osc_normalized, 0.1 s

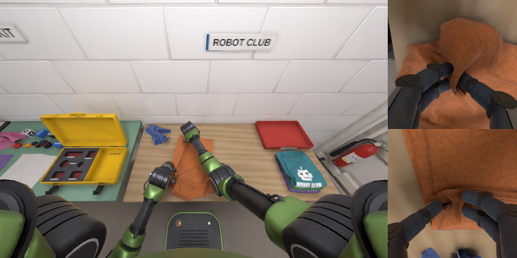R 655 58 33, 3 15 -99, -99 14 -1, 25, tips 0 -22 145, 12 20 147, -12 20 147. L 349 122 77, 0 -10 -99, 100 5 0, 0, tips 0 11 146, 12 -5 148, -12 -5 147. Base. Head 0 52. Camera 108 1 856, 61 0 -79, 0 -100 0

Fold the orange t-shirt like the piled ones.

[-0.050, -0.024, 0.075, 0.041, 0.000, 0.000, 0.93, 0.000, 0.044, -0.019, 0.000, -0.032, -0.013, 0.000, -0.032, -0.013, 0.000, 0.000, 0.000, 0.000, 0.000, 0.000, 1.00, 0.000, 0.000, 0.000, 0.000, 0.000, 0.000, 0.000, 0.000, 0.000, 0.000, 0.000, 0.000, 0.000, 0.000]
